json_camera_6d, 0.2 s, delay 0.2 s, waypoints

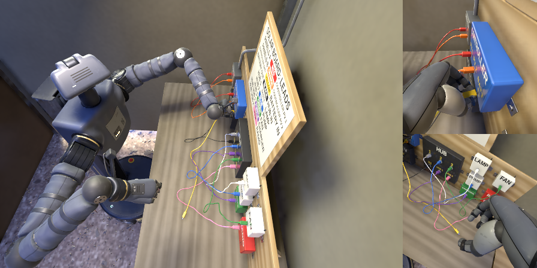R -184 192 769, -6 33 94, 100 -4 8, 24, tips 15 20 125, 15 74 125, 7 43 74, -10 40 66, -21 39 60. L 170 -124 1185, 59 36 72, 17 82 -54, 0, tips 13 -39 122, 15 -61 125, 6 -45 63, -10 -43 55, -22 -42 51. Base. Camera 1116, 5 -56 -83
{"right": {"position": [-0.184, 0.192, 0.769], "rotation": [-0.061, -0.944, 0.324, 0.996, -0.039, 0.076], "gripper": 0.024, "thumb": [0.015, 0.020, 0.125], "index": [0.015, 0.074, 0.125], "middle": [0.007, 0.043, 0.074], "ring": [-0.010, 0.040, 0.066], "little": [-0.021, 0.039, 0.060]}, "left": {"position": [0.170, -0.124, 1.185], "rotation": [0.793, -0.439, -0.423, 0.165, 0.822, -0.544], "gripper": 0.000, "thumb": [0.013, -0.039, 0.122], "index": [0.015, -0.061, 0.125], "middle": [0.006, -0.045, 0.063], "ring": [-0.010, -0.043, 0.055], "little": [-0.022, -0.042, 0.051]}, "base": [0.000, 0.000, 0.000]}

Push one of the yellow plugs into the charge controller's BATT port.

{"right": {"position": [-0.180, 0.194, 0.771], "rotation": [-0.059, -0.946, 0.319, 0.996, -0.035, 0.080], "gripper": 0.024, "thumb": [0.015, 0.020, 0.125], "index": [0.015, 0.073, 0.125], "middle": [0.007, 0.043, 0.075], "ring": [-0.010, 0.040, 0.066], "little": [-0.021, 0.039, 0.060]}, "left": {"position": [0.182, -0.120, 1.187], "rotation": [0.794, -0.444, -0.417, 0.167, 0.817, -0.551], "gripper": 0.000, "thumb": [0.019, -0.067, 0.108], "index": [0.022, -0.030, 0.109], "middle": [0.006, -0.045, 0.063], "ring": [-0.010, -0.044, 0.056], "little": [-0.022, -0.042, 0.051]}, "base": [0.000, 0.000, -0.001]}
